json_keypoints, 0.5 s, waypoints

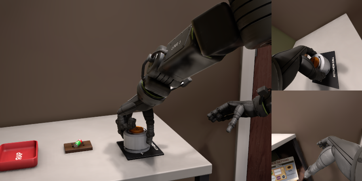R 382 -65 828, 59 53 -60, 73 -68 12, 81, tips 13 -10 103, 18 89 104, 3 90 105, -11 90 102, -24 88 86. L 500 274 893, -2 0 -100, -97 25 2, 55, tips 13 -8 105, 20 -75 105, 6 -76 105, -8 -34 53, -18 -33 48. Base. Camera 174 963 1207, 42 -87 -26, -90 -43 -2
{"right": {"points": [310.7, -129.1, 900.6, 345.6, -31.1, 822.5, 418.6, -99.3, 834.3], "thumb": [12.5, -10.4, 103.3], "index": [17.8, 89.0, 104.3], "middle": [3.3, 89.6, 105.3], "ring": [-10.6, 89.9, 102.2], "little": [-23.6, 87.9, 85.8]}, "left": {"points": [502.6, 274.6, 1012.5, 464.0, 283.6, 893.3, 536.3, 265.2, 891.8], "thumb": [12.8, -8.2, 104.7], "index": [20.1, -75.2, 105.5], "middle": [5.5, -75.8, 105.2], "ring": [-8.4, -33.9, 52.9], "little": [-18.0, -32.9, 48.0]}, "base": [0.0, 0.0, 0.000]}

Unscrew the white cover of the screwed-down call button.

{"right": {"points": [310.1, -129.3, 900.9, 345.2, -31.2, 822.9, 418.1, -99.4, 834.7]}, "left": {"points": [503.6, 275.4, 1013.6, 482.4, 251.7, 894.0, 522.8, 296.4, 893.2], "thumb": [12.4, -19.7, 103.6], "index": [19.3, -69.2, 105.6], "middle": [5.5, -65.8, 104.2], "ring": [-8.3, -33.9, 49.9], "little": [-17.4, -33.7, 44.5]}, "base": [0.0, -0.1, 0.000]}
